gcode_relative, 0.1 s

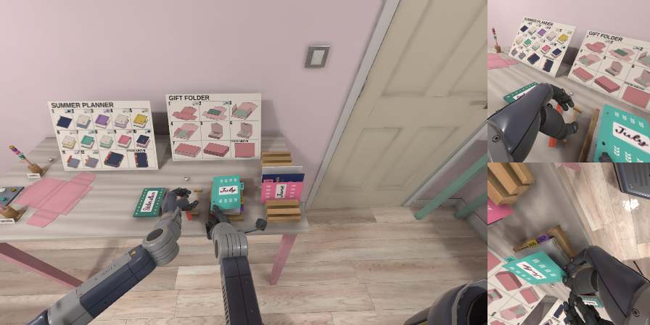R 493 61 68, 94 34 -9, -8 -4 -100, 0, tips 14 42 124, 24 52 125, 9 53 125, -10 41 57, -22 41 52. L 534 147 82, 60 -48 -64, -70 -70 -13, 30, tips 14 -24 125, 24 -69 125, 6 -70 125, -10 -40 66, -21 -39 59. Base. Camera 114 -4 665, 71 -6 -70, -8 -100 0

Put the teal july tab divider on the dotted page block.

T1 G91 G1 X1.2 Y0.2 Z0.4 A-0.3 B0.3 C-0.1 S0.0
T1 M100 (index) -0.6 -2.9 -2.2
T1 M100 (middle) 0.3 -0.3 -1.0
T2 G91 G1 X0.0 Y0.0 Z0.0 A0.0 B0.0 C0.0 S29.6
